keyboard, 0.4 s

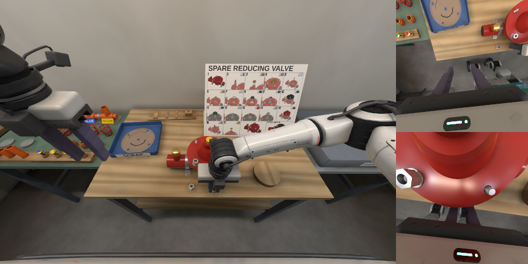R 64 544 185, 0 100 0, 100 0 0, 18. L -270 285 180, 0 100 0, 100 0 0, 55. Base. Head 0 48. Camera 563, 0 74 67, 100 0 0

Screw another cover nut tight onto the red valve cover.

R> r64 s1 x18
